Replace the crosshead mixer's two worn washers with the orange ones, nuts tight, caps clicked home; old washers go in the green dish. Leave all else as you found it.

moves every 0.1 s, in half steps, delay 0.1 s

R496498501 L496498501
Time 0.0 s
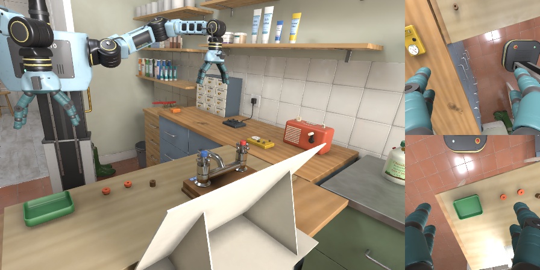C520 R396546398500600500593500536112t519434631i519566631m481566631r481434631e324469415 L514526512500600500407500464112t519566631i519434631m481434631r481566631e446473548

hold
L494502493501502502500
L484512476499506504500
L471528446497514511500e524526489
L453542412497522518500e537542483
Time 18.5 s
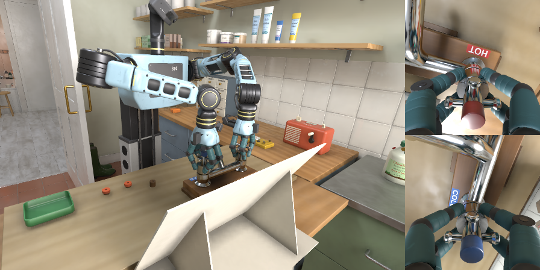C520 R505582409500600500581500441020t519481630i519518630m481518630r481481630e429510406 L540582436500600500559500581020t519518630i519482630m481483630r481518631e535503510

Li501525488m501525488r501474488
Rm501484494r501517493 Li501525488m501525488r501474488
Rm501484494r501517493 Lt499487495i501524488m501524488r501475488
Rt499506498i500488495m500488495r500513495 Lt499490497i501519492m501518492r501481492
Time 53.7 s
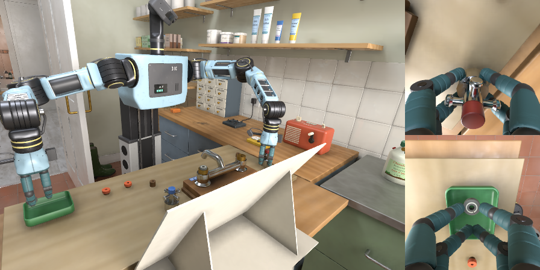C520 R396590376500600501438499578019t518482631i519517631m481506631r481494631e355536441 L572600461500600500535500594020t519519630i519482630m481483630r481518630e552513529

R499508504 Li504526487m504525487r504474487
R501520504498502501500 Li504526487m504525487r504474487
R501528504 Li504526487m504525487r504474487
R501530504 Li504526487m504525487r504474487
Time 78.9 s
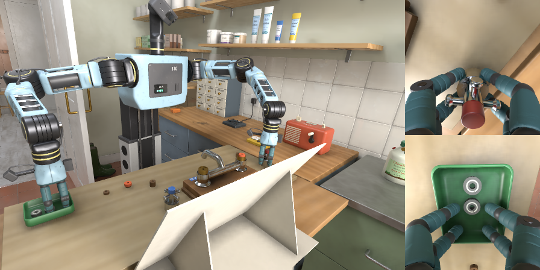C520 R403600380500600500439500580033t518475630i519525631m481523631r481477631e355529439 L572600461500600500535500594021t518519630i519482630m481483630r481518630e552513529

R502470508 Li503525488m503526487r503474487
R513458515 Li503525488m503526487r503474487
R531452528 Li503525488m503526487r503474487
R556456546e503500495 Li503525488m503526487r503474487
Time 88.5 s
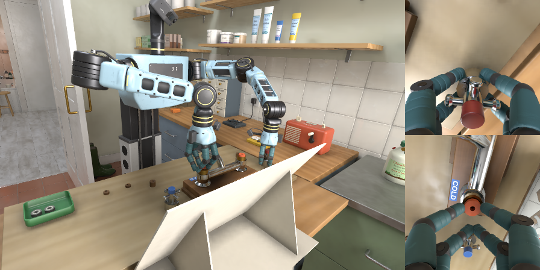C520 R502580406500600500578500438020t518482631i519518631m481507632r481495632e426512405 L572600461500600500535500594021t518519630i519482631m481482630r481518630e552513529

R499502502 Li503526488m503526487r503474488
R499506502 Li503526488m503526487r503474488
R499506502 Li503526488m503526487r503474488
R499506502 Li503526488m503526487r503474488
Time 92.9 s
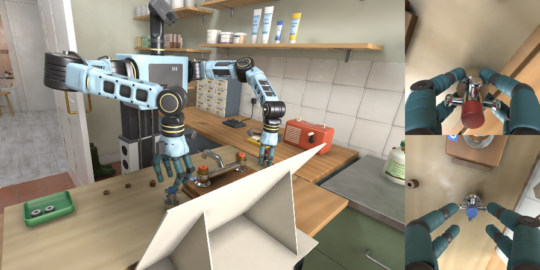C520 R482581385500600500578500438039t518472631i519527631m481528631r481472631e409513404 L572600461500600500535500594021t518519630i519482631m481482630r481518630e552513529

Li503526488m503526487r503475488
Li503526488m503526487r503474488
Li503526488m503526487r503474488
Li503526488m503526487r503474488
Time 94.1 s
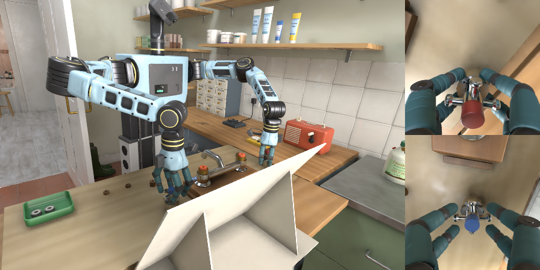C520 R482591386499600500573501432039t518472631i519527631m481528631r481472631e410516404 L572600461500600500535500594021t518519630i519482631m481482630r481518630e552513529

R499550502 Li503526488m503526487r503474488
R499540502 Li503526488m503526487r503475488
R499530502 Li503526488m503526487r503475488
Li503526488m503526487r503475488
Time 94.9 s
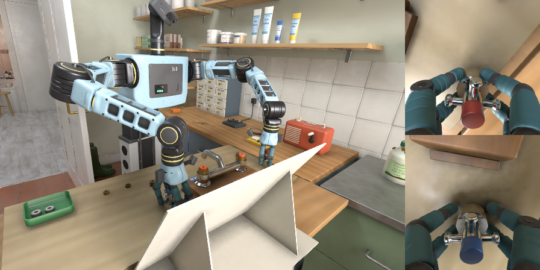C520 R482601386500600500573500432039t518472631i519527631m481528631r481472631e412520404 L572600461500600500535500594021t518519630i519482631m481482630r481518630e552513529

Li503526488m503526487r503475488
Li503526488m503526487r503475488
Rt500502500i500497500m500498500r500502500 Li503526488m503526487r503475488
R497498503t500505499i500492498m500493499r500507499 Li503526488m503526487r503475488
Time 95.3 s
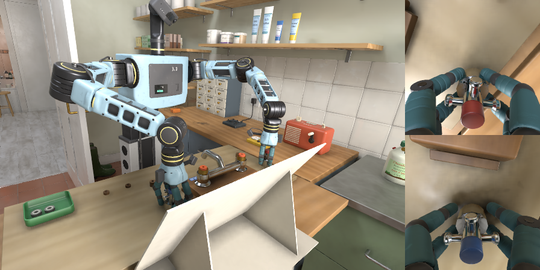C520 R482601385500600500573500432039t518472631i519527631m481528631r481472631e412520404 L572600461500600500535500594021t518519630i519482631m481482630r481518630e552513529

R496498501t500501500i500498500m500498500r500502500 Li503526488m503526487r503475488
Rt500504499i500493498m500493498r500507498 Li503526488m503526487r503475488
Rt500501500i500498500m500498500r500502500 Li503526488m503526487r503475488
Rt500504499i500494499m500494499r500506499 Li503526488m503526487r503475488
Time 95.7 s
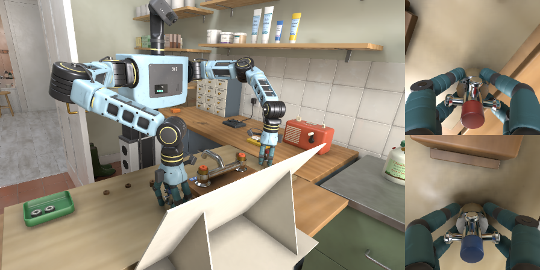C520 R482600385500600500573500432029t518476631i519522630m481523630r481478630e412520404 L572600461500600500535500594021t518519630i519482631m481482630r481518630e552513529

Rt500499501i500503501m500502501r500498501 Li503526488m503526487r503475488
Ri500504501 Li503526488m503526487r503475488
Rr500497501 Li503526488m503526487r503475488
Rt500505500i500501500m500496500r500499500 Li503526488m503526487r503475488
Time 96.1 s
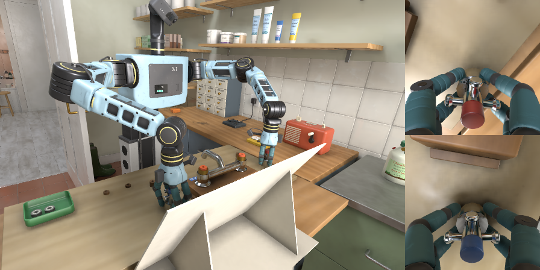C520 R482600385500600500573500432031t518476631i519523631m481523631r481477631e412520404 L572600461500600500535500594021t518519630i519482631m481482630r481518630e552513529

Li503526488m503526487r503475488
Rt500506500 Li503526488m503526487r503475488
Rt500501500i500498500m500499500r500501500 Li503526488m503526487r503475488
Rt500508497i500488497m500489496r500512497 Li503526488m503526487r503475488
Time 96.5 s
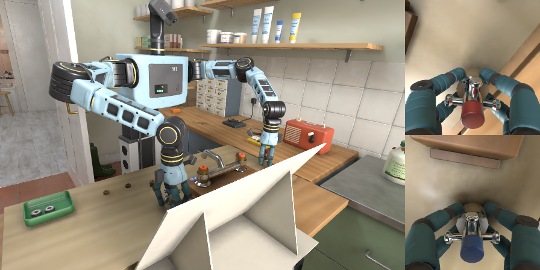C520 R482600385500600500573500432028t518480632i519523631m481520631r481477631e412520404 L572600461500600500535500594021t518519630i519482631m481482630r481518630e552513529

R499500502t500515494i500477492m500478491r500523492 Li503526488m503526487r503475488
Rt500519492i500473488m500472487r500528488 Li503526488m503526487r503475488
Rt500515494i500479491m500477490r500521491 Li503526488m503526487r503475488
R499492502t500511496i500485494m500482493r500515494 L499490502i503526488m503526487r503475488
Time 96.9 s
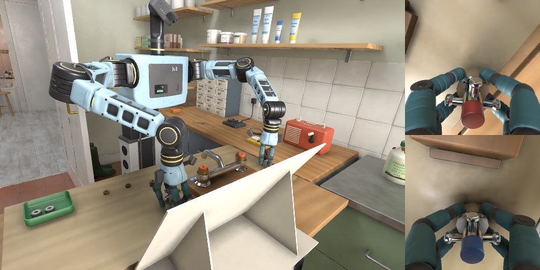C520 R482601385500600500573500432020t519482630i519518630m481518630r481482630e412520404 L572600461500600500535500594021t518519630i519482631m481482630r481518630e552513529

R499480502 L499478502i503526488m503526487r503475488
R502460506500496500500t499511496 L494458500i503526488m503526487r503475488
R503438510500490500500t499513495i500482492m500479491r500519492 L486436494i503526488m503526487r503475488
R513418521500482500500t499515494i500479491m500476489r500521491 L469418480i503526488m503526487r503475488
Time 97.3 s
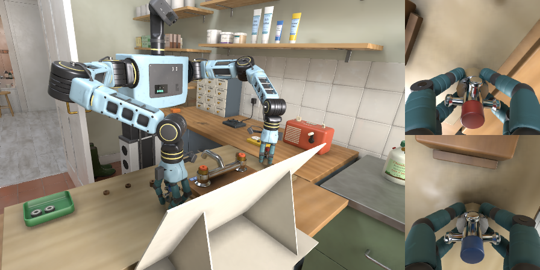C520 R482597385500600500574500433020t519482630i519518630m481518630r481481630e411519404 L571596461500600500535500594021t518519630i519482631m481482630r481518630e552512529

R529404535500476500500t499517493i500476489m500474487r500524489 L445408464i503526488m503526487r503475488
R547402553500470500500e536460502 L423408446i503526488m503526487r503475488
R564410568500468500500t499516493 L409418433i503526488m503526487r503475488
R571428577500468500500 L403434429i503526488m503526487r503475488
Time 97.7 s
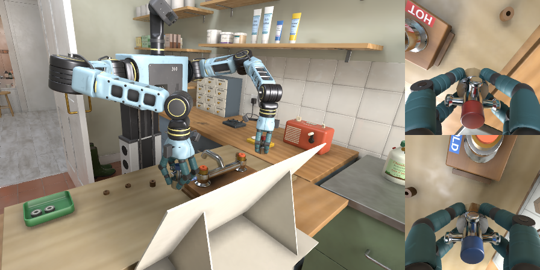C520 R488582391500600500583500444019t519483630i519518630m481518630r481482630e412515404 L562582454500600500535500594021t518519630i519482631m481482630r481518630e550504528

R572446579500472500500 L406452430i503526488m503526487r503475488
R564466573500476500500 L414470438i503526488m503526487r503475488
R556484562500480500500 L426486447i503526488m503526487r503475488
R542500550500484500500 L442500461i503526488m503526487r503475488
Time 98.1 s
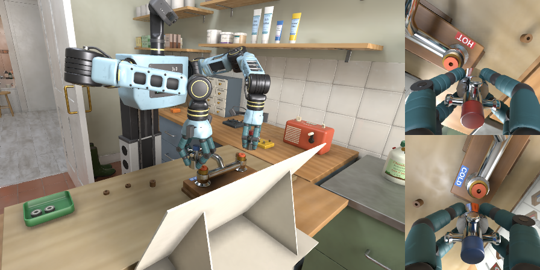C520 R499574403500600500591500458019t519483630i519518630m481518630r481482630e422510405 L547574442500600501535499594021t518519630i519482631m481482630r481518630e542501518

R529510535500488500500 L459510475i503526488m503526487r503475488
R517512522500490500500 L475512487i503526488m503526487r503475488
R507508510 Li503526488m503526487r503475488
R502502506 Li503526488m503526487r503475488
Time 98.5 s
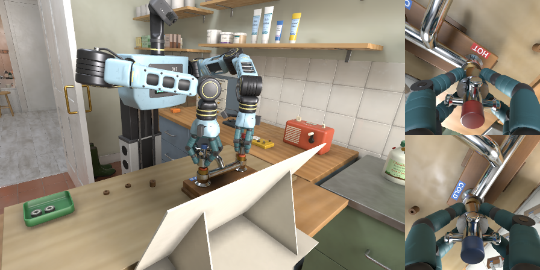C520 R504576409499600500594501465019t519483630i519518630m481518630r481482630e428510406 L540576437500600501535500594021t518519630i519482631m481482630r481518630e537503512

R499498504499500498500 Li503526488m503526487r503475488
Li503526488m503526487r503475488
Li503526488m503526487r503475488
Li503526488m503526487r503475488
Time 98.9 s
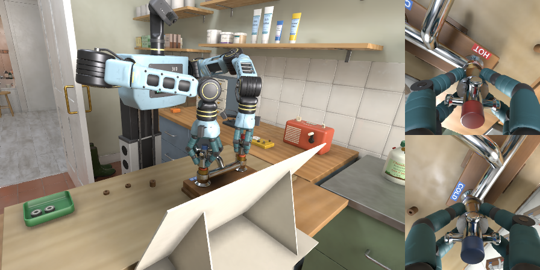C520 R505576409500600500594500466019t519483630i519518630m481518630r481482630e428510406 L540576437500600500535500594021t518519630i519482631m481482630r481518630e537504512

Li503526488m503526487r503475488
R499498502 L499500504i503526488m503526487r503475488
R499500502 L501502504i503526488m503526487r503475488
R499504504 L501506504i503526488m503526487r503475488
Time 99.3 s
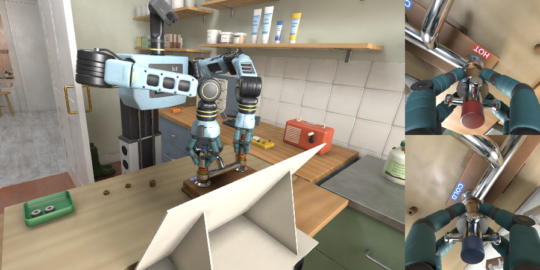C520 R505576409500600500594500466019t519483630i519518630m481518630r481482630e428510406 L540576437500600500535500594021t518519630i519482631m481482630r481518630e537504512

R499508504 L501508504i503526488m503526487r503475488
R499512504 L499510504i503526488m503526487r503475488
R497512503 L499510504i503526488m503526487r503475488
R497512503 L499510504i503526488m503526487r503475488
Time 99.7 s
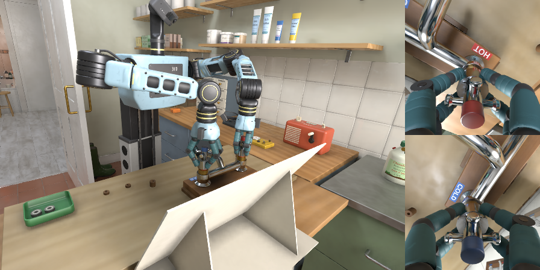C520 R505578409500600500594500466019t519483630i519518630m481518630r481482630e429511406 L540578437500600500535500594021t518519630i519482631m481482630r481518630e537505512

R499510502 L499510504i503526488m503526487r503475488
R499510504i501476489m501474487r501524489 L499510504i503526488m503526487r503475488
R499506504t499515494i501476489m501474487r501524489 L499508504i503526488m503526487r503475488
Ri501476489m501474487r501524489 Li503526488m503526487r503475488
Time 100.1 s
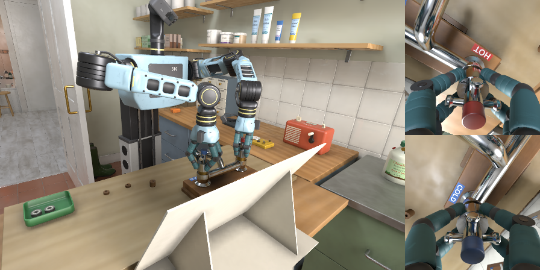C520 R504580409500600500594500466019t519483630i519518630m481518630r481482630e429512406 L540580437500600500535500594020t518519630i519482630m481483630r481518630e537505511

R501498502i501476489m501474487r501524489 L501498502i503525488m503526487r503474488
R501496502i501476489m501474487r501524489 L499498502i503525488m503526487r503474488
Ri501476489m501474487r501524489 Li503525488m503526487r503474488
Ri501476489m501474487r501524489 L499498504i503525488m503526487r503474488
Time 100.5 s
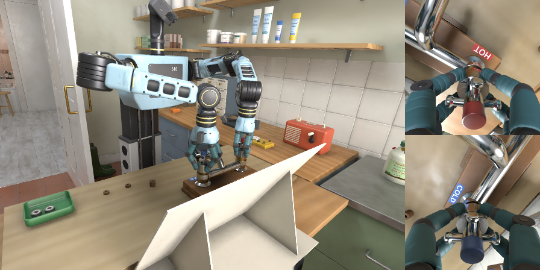C520 R505581409500600500594500466019t519483630i519518630m481518630r481482630e429512406 L540580437500600500535500594020t519519630i519482630m481483630r481518630e537506511

Ri501477489m501474487r501524489 Li503525488m503526487r503474488
Ri502477489m501474487r502524489 Li503525488m503526487r503474488
Ri502476489m502474487r502524489 Li503525488m503526487r503474488
Ri502476489m502474487r502524489 Li503525488m503526487r503474488
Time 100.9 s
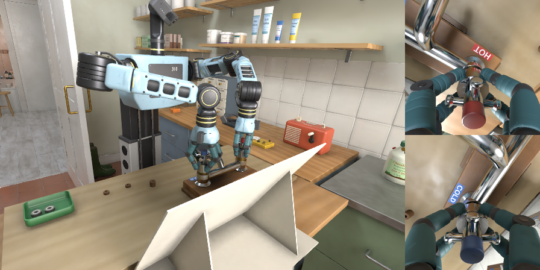C520 R505581409500600500594500466019t519483630i519518630m481518630r481482630e429512406 L540580437500600500535500594020t519519630i519482630m481483630r481518630e537506511

Ri502476489m502474487r502524489 L497494505i503525488m503526487r503474488
Ri502476489m502474487r502524488 Li503525488m503526487r503474488
Ri502476489m502474487r502524488 Li503525488m503526487r503474488
Ri502476489m502474487r502524488 L497498505i503525488m503526487r503474488
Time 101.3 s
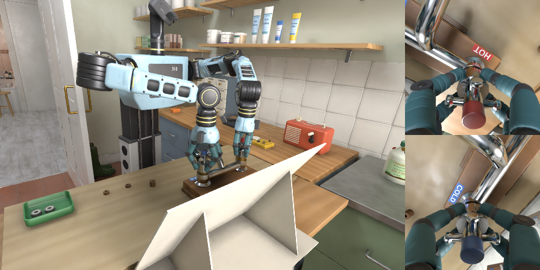C520 R505580409500600500594500466019t519483630i519518630m481518630r481482630e429512406 L540580437500600500535500594020t519519630i519482630m481483630r481518630e537505511

Ri502476489m502474487r502524489 L497504503i503525488m503526487r503474488
Ri502476489m502474487r502524489 L497508503i503525488m503526487r503474488
Ri502476489m502474487r502524489 Li503525488m503525487r503474488
Ri502476489m502474487r502524489 L499506504i503525488m503525487r503474487
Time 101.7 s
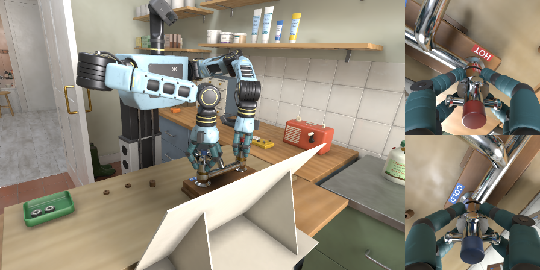C520 R505580409500600500594500466019t519483630i519518630m481518630r481482630e429512406 L540580437500600500535500594020t519519630i519482630m481483630r481518630e537505511

Ri502476489m502474487r502524489 L499498502i503525488m503525487r503474487
Ri502476489m502474487r502524489 Li503525489m503525488r503474488
Ri502476489m502474487r502524489 Li503525488m503525488r503474488
Ri502476489m502474487r502524488 L499498504i503525488m503525488r503474488
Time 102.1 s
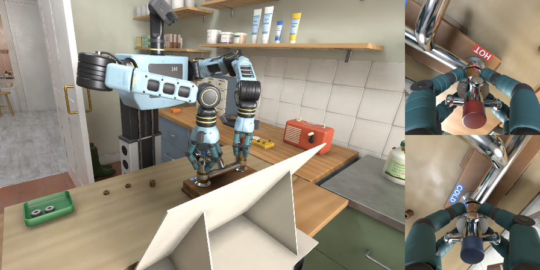C520 R505581409500600500594500466019t519483630i519518630m481518630r481482630e429512406 L540580437500600500535500594020t519519630i519482630m481483630r481518630e537505511

Ri502476489m502474487r502524488 Li503525488m503525488r503474488
Ri502476489m502474487r502524489 Li503525488m503525488r503474488
Ri502476489m502474487r502524489 Li503525488m503526488r503474488
Ri502476489m502474487r502524489 Li503525488m503526488r503474488
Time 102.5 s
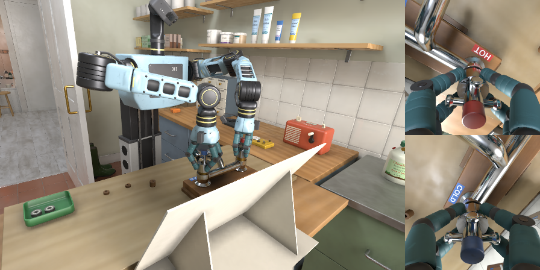C520 R505581409500600500594500466019t519483630i519518630m481518630r481482630e429512406 L540580437500600500535500594020t519519630i519482630m481483630r481518630e537505511

Ri502476489m502474487r502524489 L499494504i503525488m503526487r503474487
Ri502476489m502474487r502524489 L501494504i503525488m503526487r503474487
Ri502476489m502474487r502524489 L502494506i503525488m503526487r503474487
Ri502476489m502473487r502524489 L502500506i503525488m503526487r503474487
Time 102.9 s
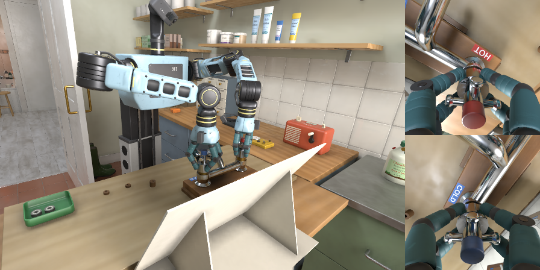C520 R505581409500600500594500466019t519483630i519518630m481518630r481482630e429512406 L540580437500600500535500594020t519519630i519482630m481483630r481518630e537505511

Ri502476489m502473487r502524489 L502506506i503525488m503526487r503474487
Ri502476489m502473487r502524489 L501508504i503525488m503526487r503474487
Rt498515494i502476488m502473486r502524488 Li503525488m503526487r503474487
Ri503476488m502473486r502524488 Li503525489m503525488r503474488
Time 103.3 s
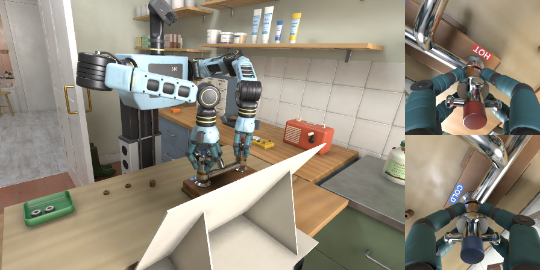C520 R504580409500600500594500466019t519483630i519518630m481518630r481482630e429512406 L540580437500600500535500594020t519519630i519482630m481483630r481518630e537505512

Ri503476489m502473487r503524489 L501498504i503525489m503525488r503474488
Ri503477489m503474487r503524488 Li503525489m503525488r503474488
Ri503477489m503474487r503524488 Li503525488m503525487r503474487
Ri503477489m503473486r503524488 Li503525488m503525487r503474487
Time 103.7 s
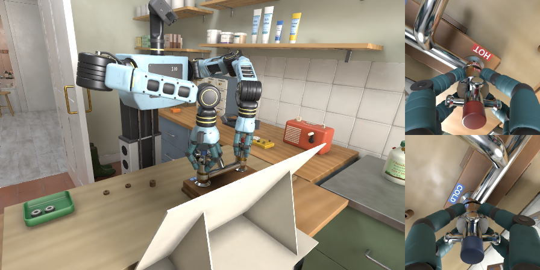C520 R505581409500600500594500466019t519482630i519518630m481518630r481482630e429512406 L540580437500600500535500594020t519519630i519482630m481483630r481518630e537506511

Ri503477489m503473486r503524488 Li503525488m503525487r503474487
Ri503477489m503474487r503524489 Li503525488m503525487r503474487
Ri503477489m503474487r503524489 Li503525488m503525487r503474487
Ri503477489m503474487r503524488 L499498502i503525488m503525487r503474487
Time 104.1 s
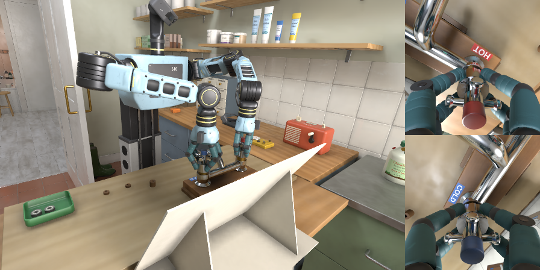C520 R505581409500600500594500466019t519482630i519518630m481518630r481482630e429512406 L540580437500600500535500594020t519519630i519482630m481483630r481518630e537506512

Ri503477489m503473486r503524488 L499496502i503525488m503525487r503474487
Rt499515495i503477489m503474487r503524488 L498496501i503525488m503525487r503474487
Ri503477489m503474487r503524488 Li503525488m503525487r503474487
Ri503477489m503473486r503524488 L498500501i503525488m503525488r503474487
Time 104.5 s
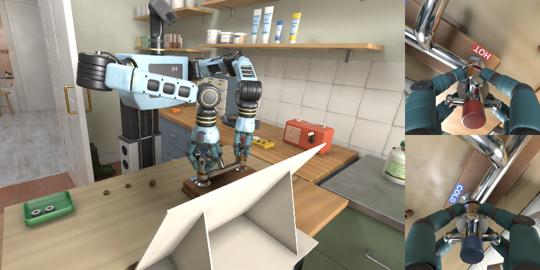C520 R505581409500600500594500466019t519482630i519518630m481518630r481482630e429512406 L540580436500600500535500594020t519519630i519482630m481483630r481518630e537506511

Rt499515494i503477489m503474486r503524488 L499506502i503525488m503525488r503474487
Ri503477489m503474487r503524488 L499510502i503525488m503525488r503474487
Ri503478490m503475488r503523489 Li503525488m503525488r503474487
Ri503478490m503475488r503523489 Li503525488m503525488r503474487
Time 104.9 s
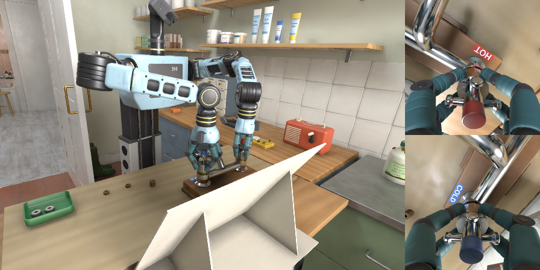C520 R505580409500600500594500466019t519482630i519518630m481517630r481482630e429512406 L540581436500600500535500594020t519519630i519482630m481483630r481518630e537506511

Ri503478490m503475488r503523489 L499500502i503525488m503525488r503474487
Ri503478490m503475488r503523489 Li503525488m503525488r503474487
Ri503478490m503475488r503523489 Li503525488m503525488r503474487
Ri503478490m503475488r503523489 Li503525488m503525488r503474487
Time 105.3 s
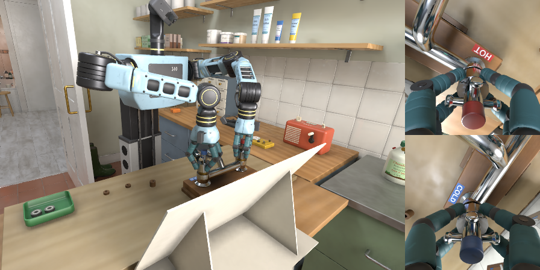C520 R505580409500600500594500466019t519482630i519518630m481518630r481482630e429512406 L540581436500600500535500594020t519519630i519482630m481483630r481518630e537506511

R499496502500512500500i503478490m503475488r503523489 L499500502500510500500i503525488m503525488r503474487
R499496502500554500500i503478490m503475488r503523489 L499500502500552500500i503525488m503525488r503474487
R499498502500600500500i503478490m503475488r503523489 L499500502500598500500i503525488m503525488r503474487
R501498502500632500500i503478490m503475488r503523489 L499502502498634501500i503525488m503525488r503474487
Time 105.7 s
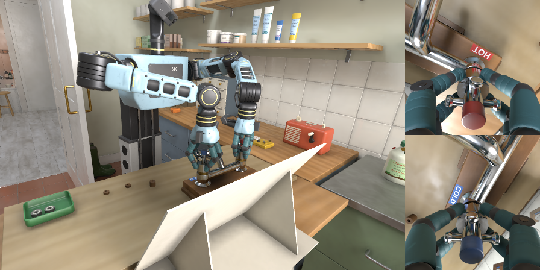C520 R505580409500600500587500451019t519482630i519518630m481518630r481482630e429512406 L540581436500600501548499588020t519519630i519482630m481483630r481518630e537507511

R501498502500644500500i503478490m503475488r503523489e507494502 L501502502498646501500i503525488m503525488r503474487
R501498502500648500500t499514495i503478490m503475488r503523489 L501502502498650501500i503525488m503525488r503474487
R499498502500648500500i503478490m503475488r503523489 L501502502500650500500i503525488m503525488r503474487
R499498502500648500500i503478490m503475488r503523489 L501502502500650500500i503525488m503525488r503474487
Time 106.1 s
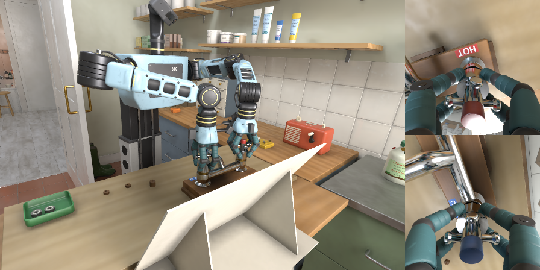C520 R505581409500600500522500403019t519482630i519518630m481518630r481482630e429512406 L540581436500600500597500523020t519519630i519482630m481483630r481518630e538509511

R501496502500648500500i503478490m503474487r503523489e505490503 L501502502500650500500i503525488m503525488r503474487
R501496502498650501500i503478490m503474487r503523489 L501502502500650500500i503526488m503525488r503474488
R501496502498650501500i503478490m503475488r503523489 L501502502500650500500i503526488m503525488r503475488
R501496502498650501500i503478490m503475488r503523489 L501502502500650500500i503526488m503526488r503475488
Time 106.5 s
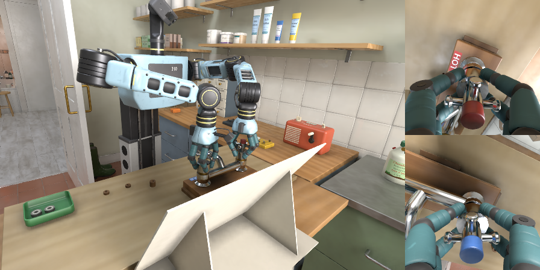C520 R504581409500600500440500420019t519482630i519518630m481518630r481482630e430511406 L540581436500600500580500440020t519518630i519482630m481482630r481517630e539511512

R501496502500650500500i503478490m503475488r503523489 L501502502500650500500i503526488m503526488r503475488
R501496502500650500500i503478490m503475488r503523489e507494502 L501502502498650501500i503526488m503526488r503475488
R501496502500648500500i503478490m503475488r503523489 L501502502498650501500i503526488m503526488r503475488
R501496502500648500500i503478490m503475488r503523489 L501502502500648500500i503526488m503526488r503475488
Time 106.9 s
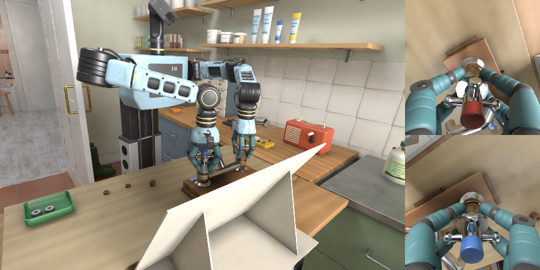C520 R504581409500600500400500495019t519482630i519518630m481518630r481482630e430510406 L540581436500600500505500400020t519518630i519482630m481482630r481517630e540513512

R501496502500648500500i503478490m503475488r503523489e505490503 L501502502500648500500i503526488m503526488r503475488
R501496502500650500500i503478490m503475487r503523489 L500502500500650500500i503526488m503526488r503475488
R501496502500650500500i503478490m503475487r503523489 L500502500500650500500i503526488m503526487r503475488
R501496502500650500500i503478490m503475487r503523489e503488503 L500502500500650500500i503526488m503526487r503475488
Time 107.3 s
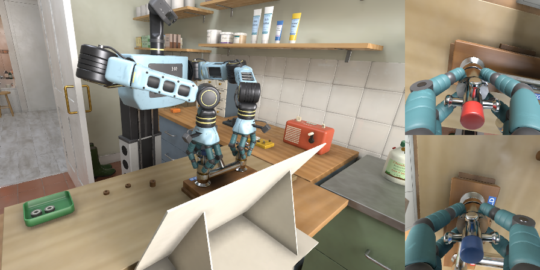C520 R504581409500600500432500573019t519482630i519518630m481518630r481482630e430508406 L540581436500600500427500432020t519518630i519482630m481482630r481517630e540515512

R499496502500650500500i503478490m503475487r503523489 L500502500500650500500i503526488m503526487r503475488
R501496502500650500500i503478490m503475487r503523489 L500502500500650500500i503526488m503526488r503475488
R501496502502648499500i503478490m503475487r503523489 L500502500501650502500i503526488m503526488r503475488
R501496502502648499500i503478490m503475487r503523489e507488504 L500502500500650500500i503526488m503526488r503475488
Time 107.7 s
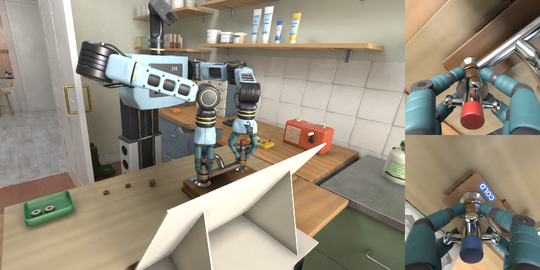C520 R504581409501600500513500599019t519482630i519518630m481518630r481482630e430507407 L540581437500600500401500512020t519518630i519482630m481482630r481518630e540516512

R499496502502638499500i503479490m503475487r503523489 L500502500500638500500i503526488m503526488r503475488
R499496502500596500500i503479490m503475487r503523489 L500502500498596501500i503526488m503526488r503474488
R499496502500550500500i503479490m503475487r503523489 L500502500500550500500i503526488m503526488r503474488
Ri503479490m503475487r503523489 Li503525488m503525488r503474488
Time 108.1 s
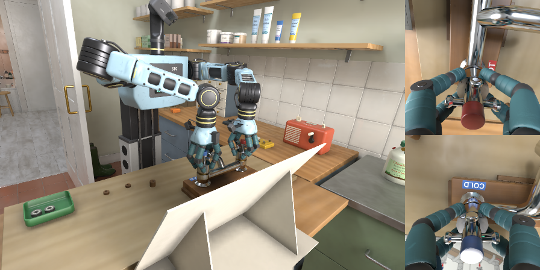C520 R505581409500600500575500566019t519482630i519518630m481518630r481482630e430505407 L540581436500600500433500575020t519518630i519482630m481483630r481518630e541517513

Ri503478491m503475488r503523489 L498500501500504500500i503525488m503525488r503474488
Ri503478490m503474487r503523488 Li503525488m503525487r503474487
Ri503479490m503475487r503523488 Li503525488m503525487r503474487
Ri503479490m503475487r503523489 L499498502i503525488m503525487r503474487
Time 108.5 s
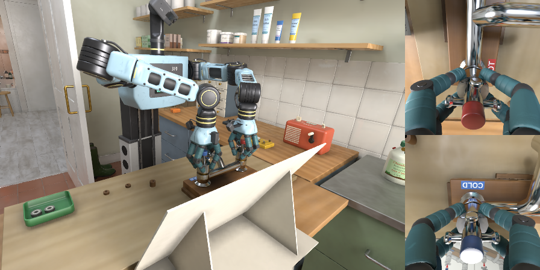C520 R505581409500600500577500564019t519482630i519518630m481518630r481482630e430505407 L540581436500600500436500577020t519518630i519482630m481483630r481518630e541517513

Ri503479490m503475487r503523489 Li503525488m503525488r503474487
Ri503479490m503475487r503523489 Li504525488m503525488r503474488
Ri503479490m503475487r503523489 Li504525488m503525488r503474488
Ri503479490m503475487r503523489 L499496502i504525488m503525488r503474488
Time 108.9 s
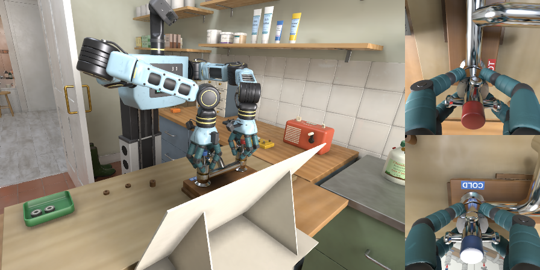C520 R505581409500600500577500564019t519482630i519518630m481518630r481482630e430505407 L540581436500600500436500577020t519518630i519482630m481483630r481518630e541517513

Ri503479490m503475487r503523489 Li504525488m503525488r503474488
Ri503479490m503475487r503523489 Li504525488m504525488r503474488
Ri503479490m503475487r503523489 Li504525488m504525488r503474488
Ri503479490m503475487r503523489 Li504525488m504525488r504474487
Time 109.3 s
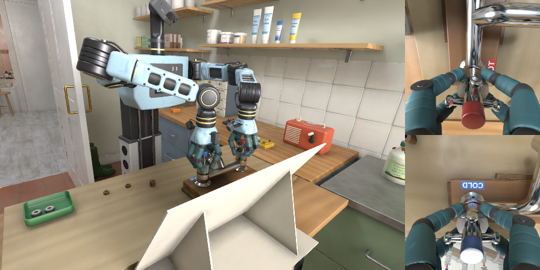C520 R505581409500600500577500564019t519482630i519518630m481518630r481482630e430505407 L540581436500600500436500577020t519518630i519482630m481483630r481518630e541517513

Ri503479490m503475487r503523489 Li504525488m504525488r504474487
Ri503479490m503475487r503523489 Li504525488m504525488r504474488
Ri503479490m503475487r503523489 Li504525488m504525488r504474488
Ri503480491m502476488r503522490 Li503524489m503524489r503475488
